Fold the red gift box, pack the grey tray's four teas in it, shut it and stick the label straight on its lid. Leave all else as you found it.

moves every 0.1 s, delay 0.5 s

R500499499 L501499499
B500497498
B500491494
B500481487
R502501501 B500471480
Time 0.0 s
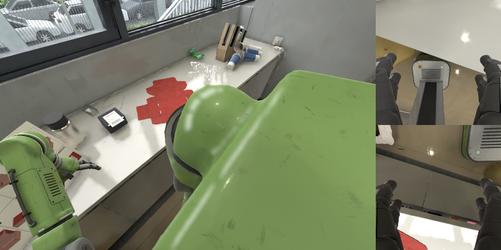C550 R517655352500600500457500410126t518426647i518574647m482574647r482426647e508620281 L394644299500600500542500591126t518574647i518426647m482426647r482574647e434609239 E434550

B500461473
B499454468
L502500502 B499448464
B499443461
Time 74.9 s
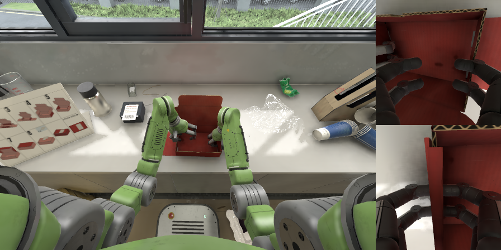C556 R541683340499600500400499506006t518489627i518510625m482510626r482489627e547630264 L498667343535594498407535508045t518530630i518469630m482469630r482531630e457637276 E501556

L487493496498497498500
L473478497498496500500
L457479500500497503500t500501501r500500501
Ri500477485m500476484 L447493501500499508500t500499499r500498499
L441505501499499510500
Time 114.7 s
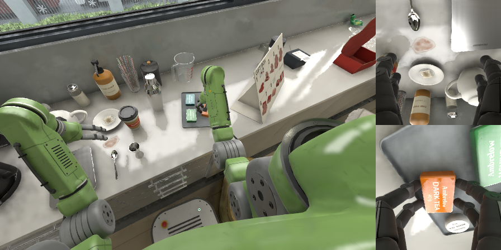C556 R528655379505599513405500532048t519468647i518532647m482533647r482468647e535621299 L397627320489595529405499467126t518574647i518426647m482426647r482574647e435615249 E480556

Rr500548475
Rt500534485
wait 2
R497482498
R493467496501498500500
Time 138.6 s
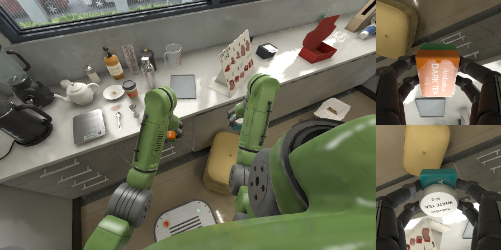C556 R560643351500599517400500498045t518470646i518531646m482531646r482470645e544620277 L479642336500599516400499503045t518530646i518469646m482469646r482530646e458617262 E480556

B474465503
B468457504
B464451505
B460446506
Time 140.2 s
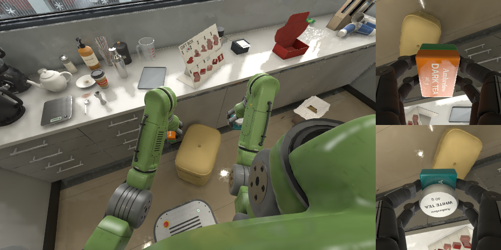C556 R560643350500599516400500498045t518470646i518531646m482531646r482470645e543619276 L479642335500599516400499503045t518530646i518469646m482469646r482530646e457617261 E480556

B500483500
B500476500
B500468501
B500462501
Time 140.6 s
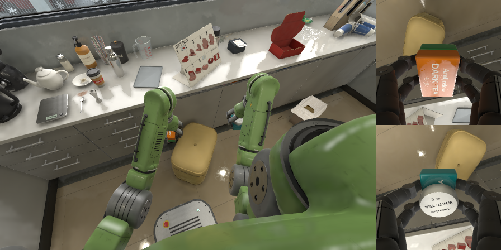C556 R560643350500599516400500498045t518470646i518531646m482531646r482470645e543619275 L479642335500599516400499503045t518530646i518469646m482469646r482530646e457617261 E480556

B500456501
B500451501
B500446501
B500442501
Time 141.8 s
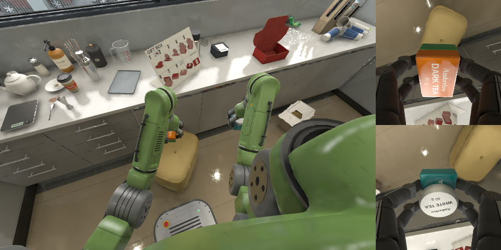C556 R561643350500599516400500498045t518470646i518531646m482531646r482470645e544619275 L480642335500599516400499503045t518530646i518469646m482469646r482530646e458617261 E480556

B500445501
B500450501
B500455501
B500461501
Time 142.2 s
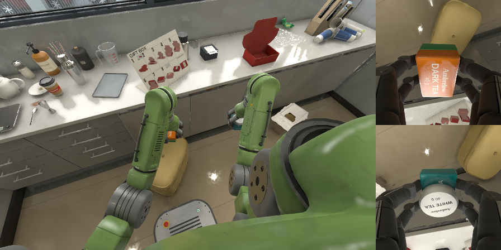C556 R560643350500599516400500498045t518470646i518531646m482531646r482470645e544619275 L479642335500599516400499503045t518530646i518469646m482469646r482530646e458617260 E480556

B500468500
B500475500
B500482500
B500490500
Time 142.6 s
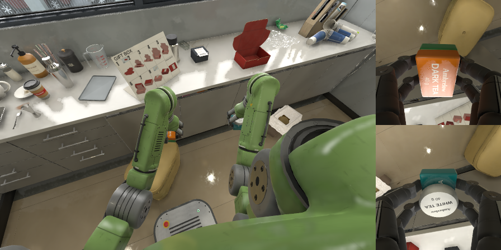C556 R560643350500599516400500498045t518470646i518531646m482531646r482470645e544619275 L479642335500599516400499503045t518530646i518469646m482469646r482530646e458617260 E480556

B501496500
B502497500
B505493500
B508488500
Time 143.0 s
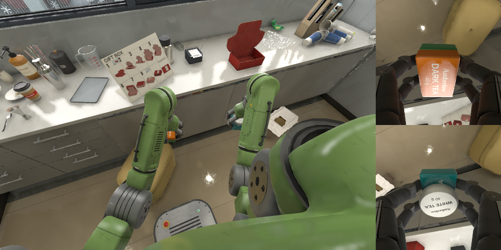C556 R560643350500599516400500498045t518470646i518531646m482531646r482470645e543619274 L479642335500599516400499503045t518530646i518469646m482469646r482530646e457617260 E480556

B511484500
B513480500
B516475500
B519471501
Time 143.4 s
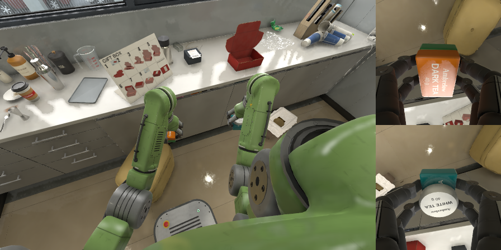C556 R561642350500599516400501498045t518470646i518531646m482531646r482470645e545620276 L480642335500599516400500503045t518530646i518469646m482469646r482530646e459617261 E480556

B522467501
B525464500
B527460500
B529456500
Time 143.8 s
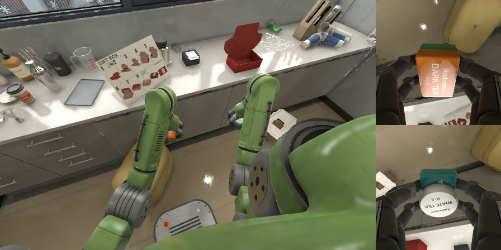C556 R561643350500599516400500498045t518470646i518531646m482531646r482470645e545620275 L480642335500599516400500503045t518530646i518469646m482469646r482530646e459617261 E480556

B531453500
B534450500
B536447500
B537445500
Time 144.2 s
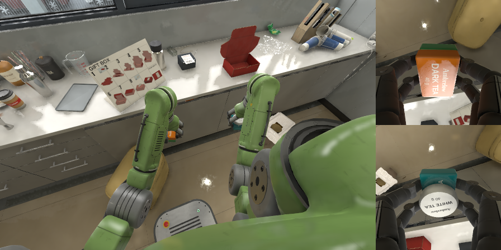C556 R561643350500599516400500498045t518470646i518531646m482531646r482470645e545620276 L480642335500599516400500503045t518530646i518469646m482469646r482530646e459617261 E480556

B538443500
B540440501
B542438501
B542436500
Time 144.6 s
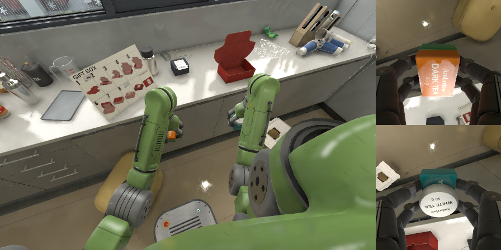C556 R561643350500599516400500498045t518470646i518531646m482531646r482470645e545620276 L480642335500599516400500503045t518530646i518469646m482469646r482530646e459617261 E480556

B543435500
B544434500
B544434500
B544434500
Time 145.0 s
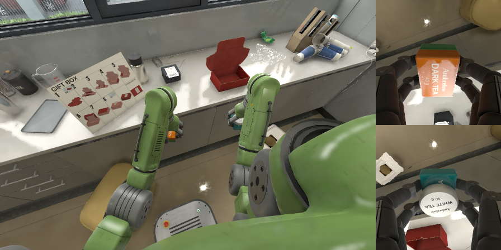C556 R561643350500599516400500498045t518470646i518531646m482531646r482470645e545620276 L480642335500599516400500503045t518530646i518469646m482469646r482530646e459617261 E480556

B544434501
B545434501
B544435500
B543435500
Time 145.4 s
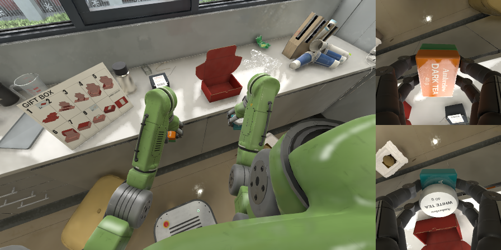C556 R561643350500599516400500498045t518470646i518531646m482531646r482470645e544619275 L480642335500599516400499503045t518530646i518469646m482469646r482530646e458617261 E480556

B542436500
B542438500
B541439500
B539441501
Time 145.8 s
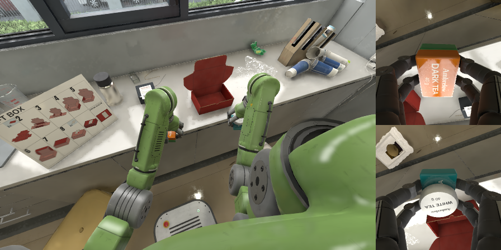C556 R561643350500599516400500498045t518470646i518531646m482531646r482470645e544619275 L480642335500599516400499503045t518530646i518469646m482469646r482530646e458617261 E480556

B537444501
B536446500
B535449500
B533452500
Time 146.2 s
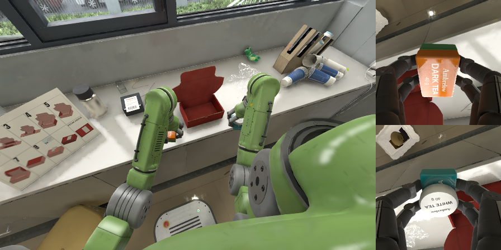C556 R560643350500599516400500498045t518470646i518531646m482531646r482470645e544619275 L480642335500599516400499503045t518530646i518469646m482469646r482530646e458617261 E480556

B530455500
B528458500
B525462500
B523466500
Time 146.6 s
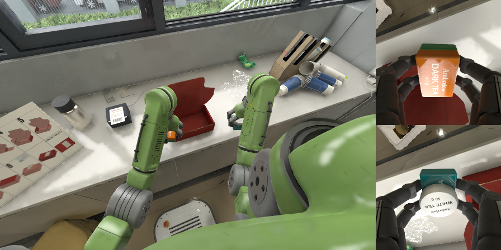C556 R560643350500599516400500498045t518470646i518531646m482531646r482470645e544619275 L479642335500599516400499503045t518530646i518469646m482469646r482530646e458617260 E480556

B520469500
B518473500
B515477500
B512482500
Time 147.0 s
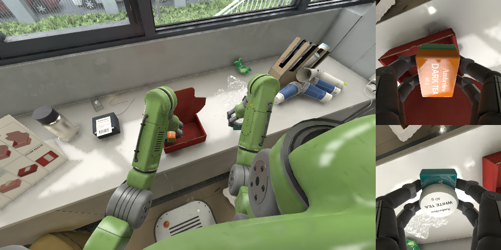C556 R560643350500599516400500498045t518470646i518531646m482531646r482470645e544619274 L479642334500599515400499503045t518530646i518469646m482469646r482530646e458617260 E480556

B509486500
B506491500
B503495500
hold
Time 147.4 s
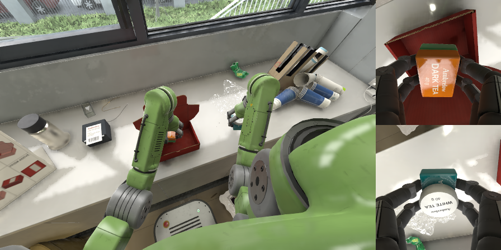C556 R560643350500599516400500498045t518470646i518531646m482531646r482470645e544619274 L479642335500599516400499503045t518530646i518469646m482469646r482530646e458617260 E480556

hold
hold
hold
hold
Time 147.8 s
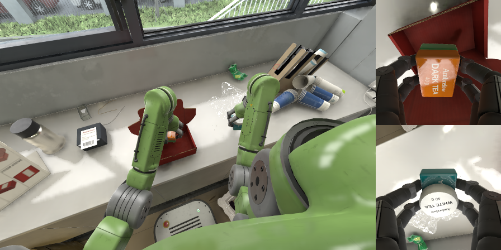C556 R560643349500599516400500498045t518470646i518531646m482531646r482470645e544619274 L479642334500599516400499503045t518530646i518469646m482469646r482530646e458617260 E480556

E503500
E518500
E540500
E554500
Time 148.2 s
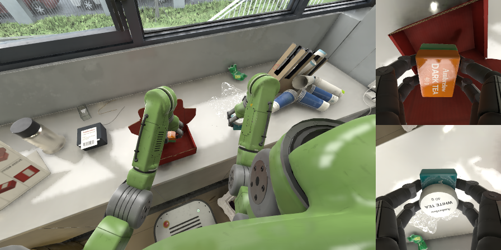C556 R561643350500599516400500498045t518470646i518531646m482531646r482470645e545619275 L480642335500599516400500503045t518530646i518469646m482469646r482530646e459617261 E480556

E549500
hold
hold
hold
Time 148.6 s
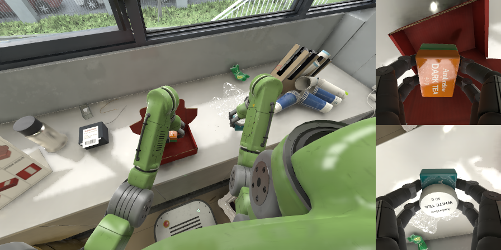C556 R567643346501599516400500503045t518470646i518531646m482531646r482470645e547619272 L485642336501599516400499508045t518530646i518469646m482469646r482530646e460617263 E483556

hold
hold
hold
R497499499500498500500 L498499499500501500500
